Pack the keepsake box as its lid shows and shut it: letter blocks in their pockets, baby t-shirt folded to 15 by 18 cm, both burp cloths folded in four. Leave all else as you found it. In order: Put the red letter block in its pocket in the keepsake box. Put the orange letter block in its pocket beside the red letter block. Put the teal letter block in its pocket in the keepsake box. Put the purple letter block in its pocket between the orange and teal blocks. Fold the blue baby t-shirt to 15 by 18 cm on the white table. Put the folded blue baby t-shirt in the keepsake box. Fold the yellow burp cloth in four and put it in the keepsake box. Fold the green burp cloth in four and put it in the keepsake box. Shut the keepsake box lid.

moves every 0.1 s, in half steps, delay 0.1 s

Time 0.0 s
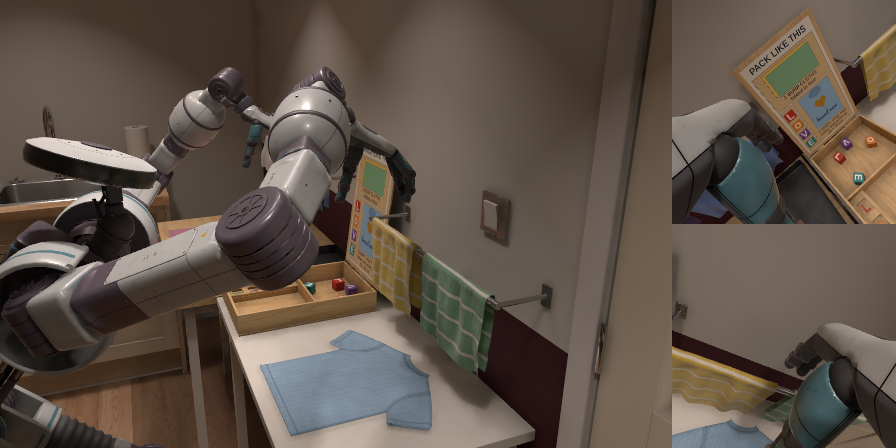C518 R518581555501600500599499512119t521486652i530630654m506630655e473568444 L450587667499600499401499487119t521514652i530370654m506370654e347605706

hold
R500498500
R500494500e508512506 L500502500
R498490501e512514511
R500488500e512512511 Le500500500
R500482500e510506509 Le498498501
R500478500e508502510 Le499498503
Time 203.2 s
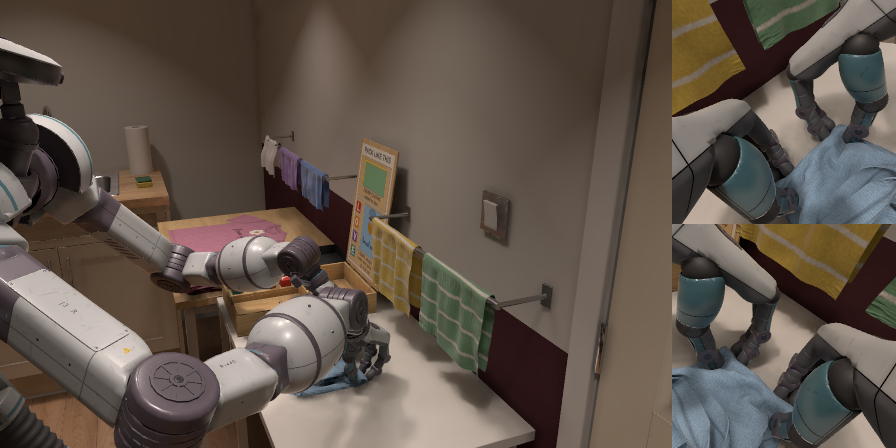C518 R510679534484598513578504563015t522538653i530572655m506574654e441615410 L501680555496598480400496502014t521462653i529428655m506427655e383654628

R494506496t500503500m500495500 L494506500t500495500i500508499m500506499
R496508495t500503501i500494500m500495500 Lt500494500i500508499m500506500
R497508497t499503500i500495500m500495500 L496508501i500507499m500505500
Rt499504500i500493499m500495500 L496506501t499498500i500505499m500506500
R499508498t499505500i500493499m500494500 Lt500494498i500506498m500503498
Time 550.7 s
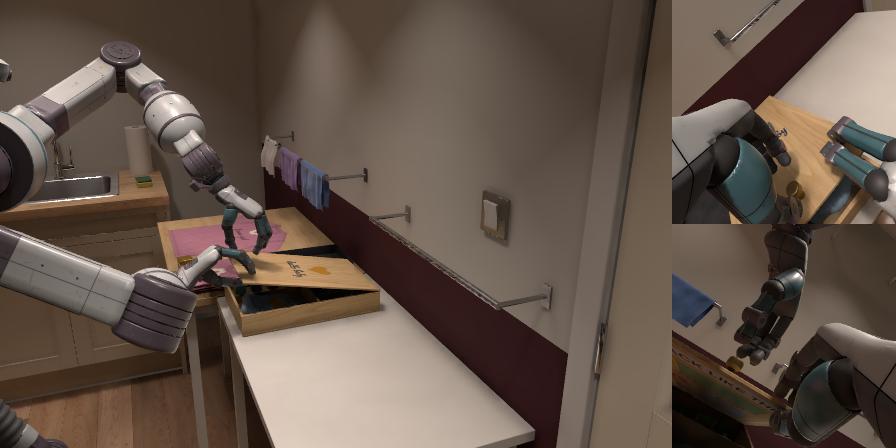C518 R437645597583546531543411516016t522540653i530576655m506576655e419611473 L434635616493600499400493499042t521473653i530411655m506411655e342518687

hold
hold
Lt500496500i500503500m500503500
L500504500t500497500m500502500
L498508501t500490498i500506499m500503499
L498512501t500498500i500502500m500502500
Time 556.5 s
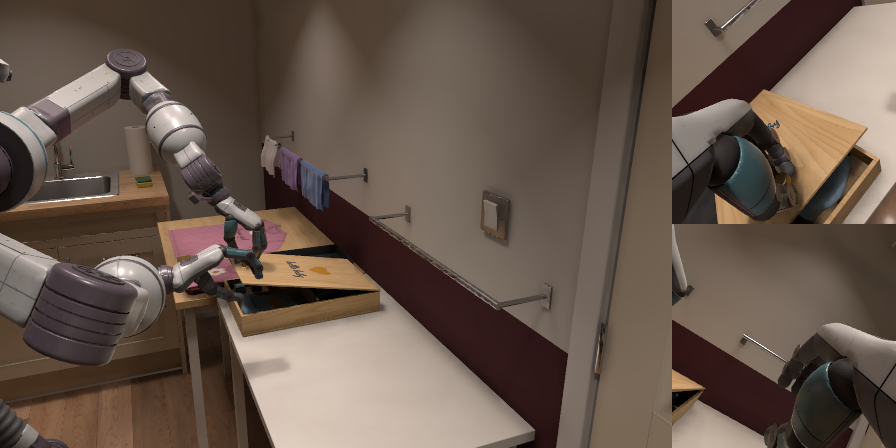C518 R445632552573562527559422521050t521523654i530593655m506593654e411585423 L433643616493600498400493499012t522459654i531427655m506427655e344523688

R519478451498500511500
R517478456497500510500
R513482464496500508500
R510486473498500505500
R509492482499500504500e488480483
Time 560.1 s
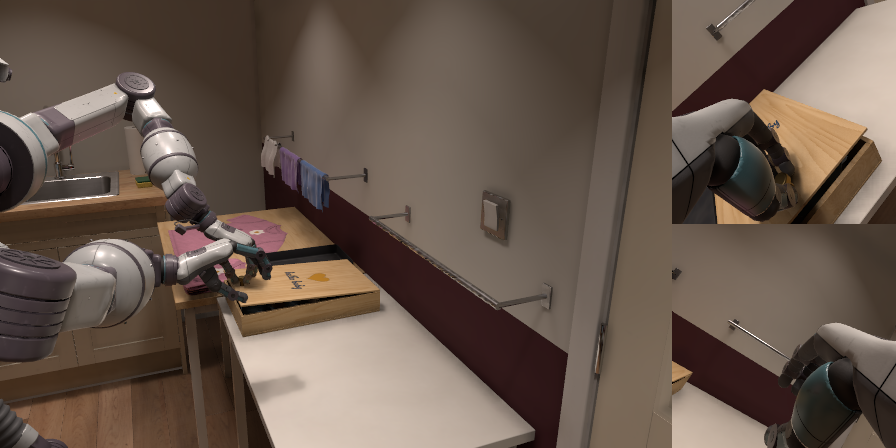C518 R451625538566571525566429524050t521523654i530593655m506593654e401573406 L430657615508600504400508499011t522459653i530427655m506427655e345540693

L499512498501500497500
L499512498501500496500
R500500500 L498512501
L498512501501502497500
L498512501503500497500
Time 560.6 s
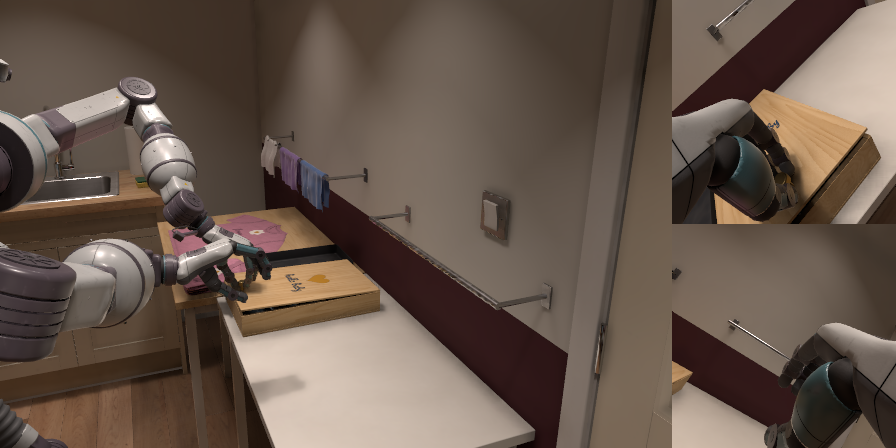C518 R451625538566570525566429524050t521523654i530593655m506593654e401573406 L430660615511599504401511499011t522459653i530427655m506427655e346544693

L498512501502500495500
L499512498
L500510500501500497500
L500508500501500497500
L500508500
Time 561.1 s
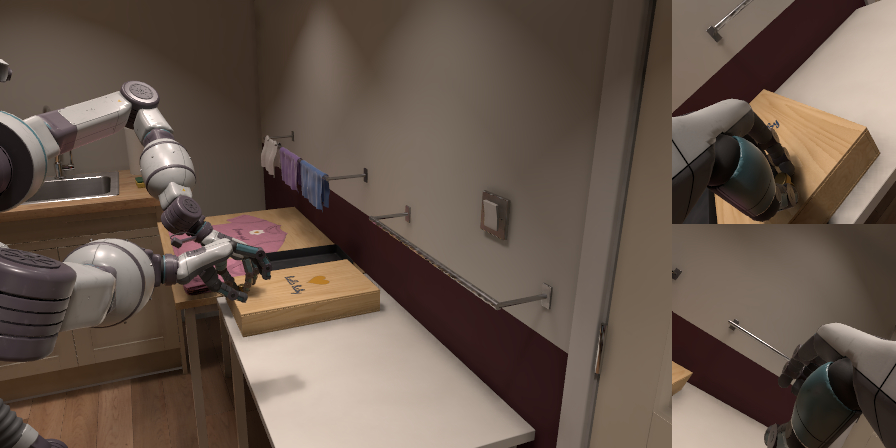C518 R451625538567570525566429524050t521523654i530593655m506593654e401573406 L430663615514599506401514500011t522459653i530427654m506427655e347547693

hold
L500500500
hold
hold
hold
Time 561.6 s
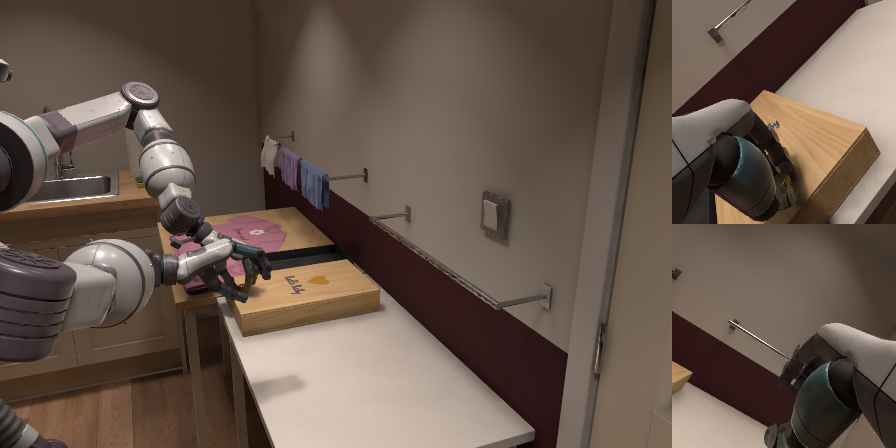C518 R451625538566570525566429524050t521523654i530593655m506593654e401573406 L430663615514599506401514500011t522458653i530427654m506426655e347547694

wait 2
Lt501490497i499507498m500503499
Lt500496499i500503499m500501500
Lt500501500i500499500m500499500
hold
Lt500501500i500499500m500499500
Li500499500m500499500
Lt500503500i500497500m500497500
Lt500506500i500493500m500493500
Lt500508500i500492500m500492500
Lt500505500
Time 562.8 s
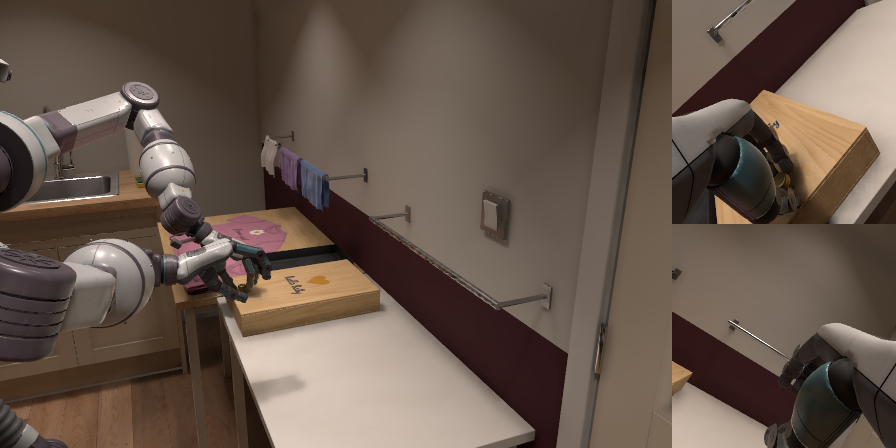C518 R451625538566570525566429524050t521523654i530593655m506593654e401573406 L430663615514599506401514500024t521464653i530420655m505420655e347547694

Lt500502500i499498500m500498500
hold
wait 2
L500486500t500502500i500498500m501498500
L501470502t500505500i500494500m501494500
L501450502t500509500i500491500m500491500
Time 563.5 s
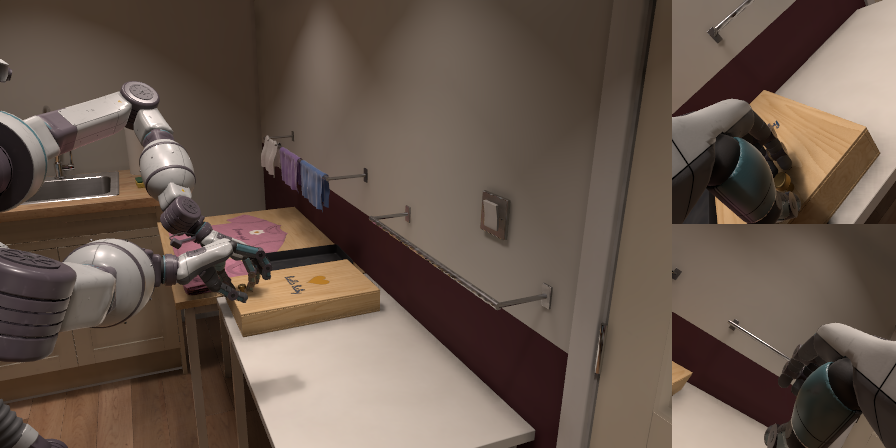C518 R451625538566571525566429524050t521523654i530593655m506593654e401573406 L430662615514599506401514500031t521468653i529417655m505416655e346547694

L499440504t500511500i500489500m500490500
L496438514t500511500i500489500m500489500
L494442525498498501500t500511500i500489500m500489500
L494446536497496499500t500511500i500489500m500489500
L492452543495496498500t500510500i500491500m500491500
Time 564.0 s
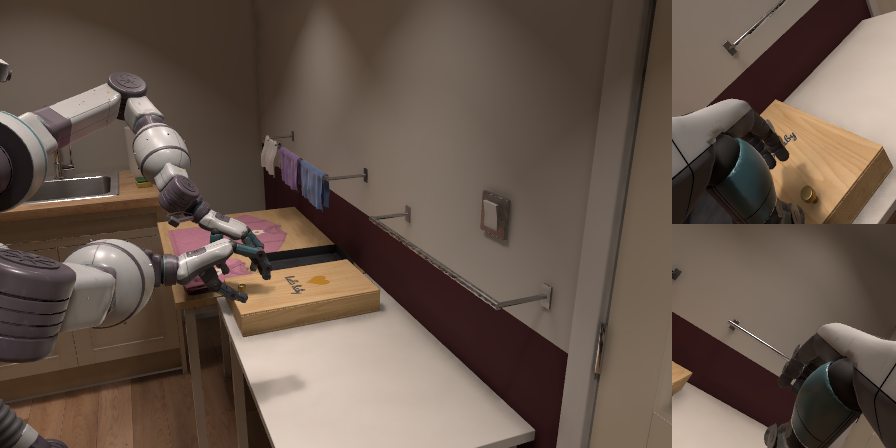C518 R451625538566570525566429524050t521523654i530593655m506593654e401573406 L429648618514599506401515499062t521483653i530401655m506400655e337540696

L489458548496496499500
L491458552497496499500
L492458551497494499500
L491460552497494499500
L491462554497496499500
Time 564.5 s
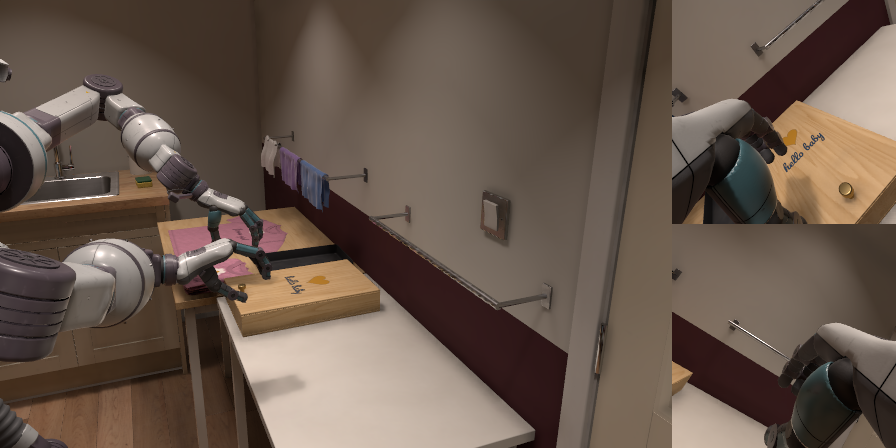C518 R451625538566570525566429524050t521523654i530593655m506593654e401573406 L427636630516599503401516495080t521492654i530392655m506392655e316542703

L490466556497496497500
L489470559497494497500
L487474560497494497500
L487480560496494499500
L488484562496494499500
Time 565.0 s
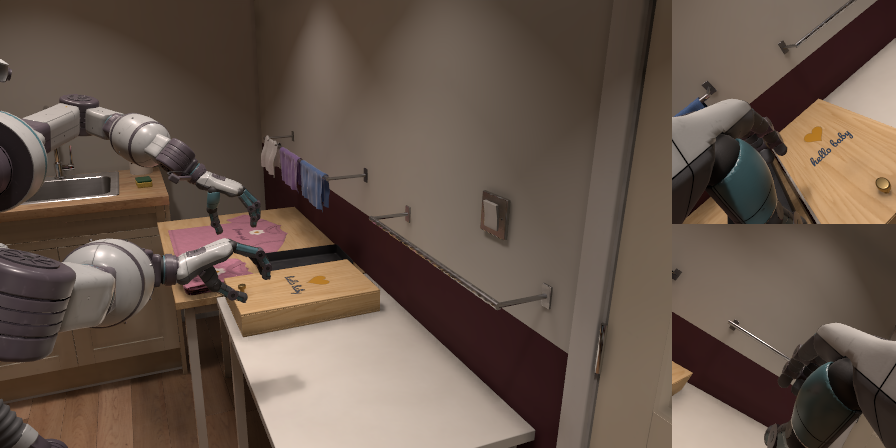C518 R451625538566570525566429524050t521523654i530593655m506593654e401573406 L424627644518598500402518490080t521492654i530392655m506392655e294558707

L488486563497494497500e438608492
L488486563497494497500
L486486564497494497500
L488484562497494497500
L487488555497494499500
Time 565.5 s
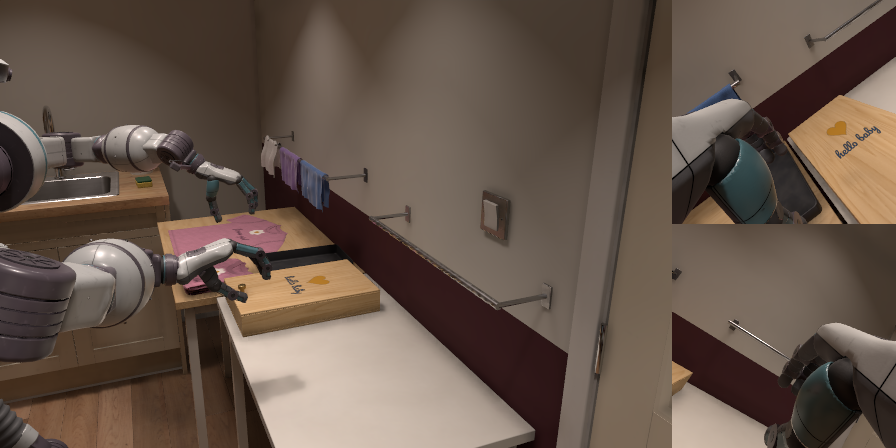C518 R451625538566570525566429524050t521523654i530593655m506593654e401573406 L421623659520598497403519485080t521492654i530392655m506392655e279584704

L490490546497494499500
L494494536497496499500
L497494527
L498496511500498500500
hold
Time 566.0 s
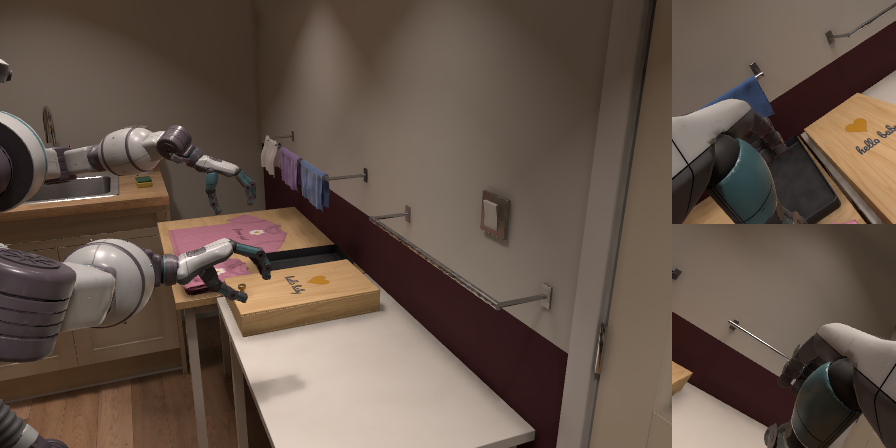C518 R451625538566570525566429524050t521523654i530593655m506593654e401573406 L419620672522597495404521480080t521492654i530392655m506392655e273594701

L500500500
hold
hold
hold
hold
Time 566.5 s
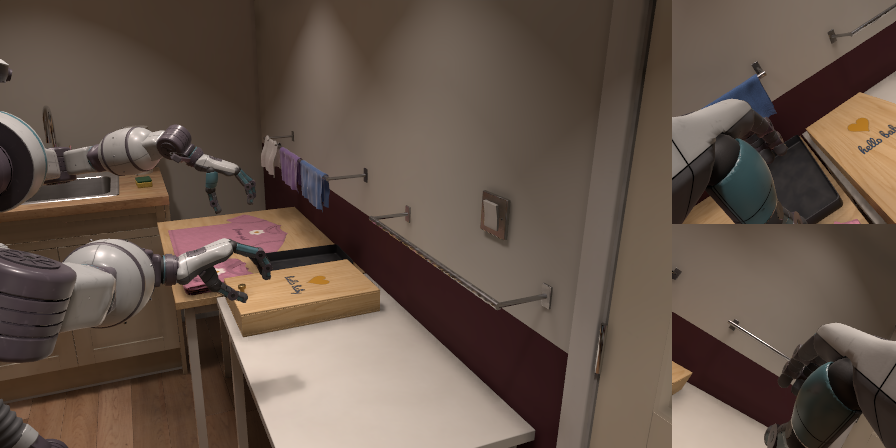C518 R451625538566570525566429524050t521523654i530593655m506593654e401573406 L418620673522597495404521480080t521492654i530392655m506392655e273595701

hold
hold
hold
hold
hold
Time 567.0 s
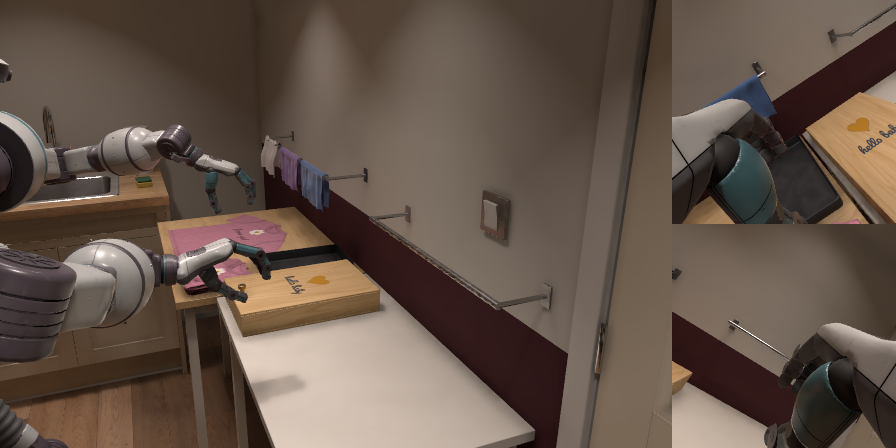C518 R451625538566570525566429524050t521523654i530593655m506593654e401573406 L418620672522597496404521480080t521492654i530392655m506392655e273594701

done
